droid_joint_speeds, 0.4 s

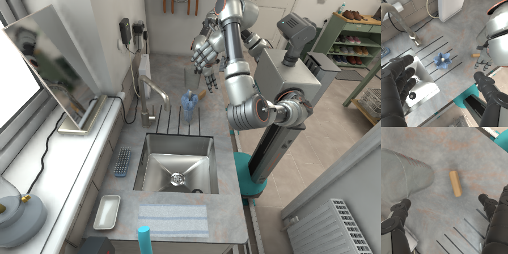R joints 127 19 -120 104 -68 90 119, 449 -142 152, 4 -39 -92, -67 67 -32, 119, tips 0 -69 146, 23 99 133, 0 67 148, -23 100 132. L joints 112 36 -59 98 -80 102 -59, 477 115 409, 41 -33 -85, -62 -79 0, 103, tips 0 62 145, 23 -59 147, 0 -59 147, -23 -59 147. Torso joints 665. Base. Camera 558 894 780, -4 -70 -71, -100 -2 7

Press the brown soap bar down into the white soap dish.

[0.00, -0.18, -0.04, 0.10, -0.17, 0.07, -0.41, 0.08, 0.000, 0.009, 0.001, 0.000, 0.000, 0.000, 0.000, -0.010, 0.000, 0.000, -0.001, 0.001, 0.00, 0.00, 0.00, -0.01, 0.00, 0.00, 0.00, 0.18, 0.000, 0.000, 0.000, 0.000, 0.000, 0.000, 0.000, 0.000, 0.000, 0.000, 0.000, 0.000, -0.002, 0.000, 0.000, 0.000]
